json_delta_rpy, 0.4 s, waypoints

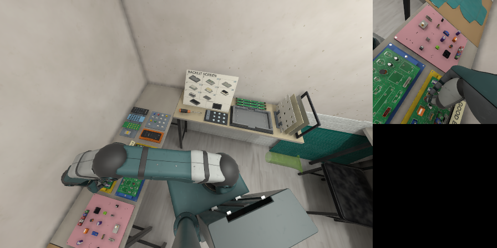R 274 552 884, 45 -36 -81, -56 59 -58, 0, tips 15 36 124, 16 55 126, 6 44 68. Base. Camera 6 151 1684, 51 -18 -84, -32 -95 0

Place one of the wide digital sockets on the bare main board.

{"arm": {"position": {"x": 7.1, "y": -46.6, "z": -0.3}, "rotation": {"roll": -9.7, "pitch": 8.6, "yaw": 29.2}, "thumb": {"thumb_x": 0.7, "thumb_y": 4.3, "thumb_z": -1.4}, "index": {"index_x": 0.8, "index_y": -5.0, "index_z": -1.6}, "middle": {"middle_x": 0.0, "middle_y": -0.1, "middle_z": 0.5}}}
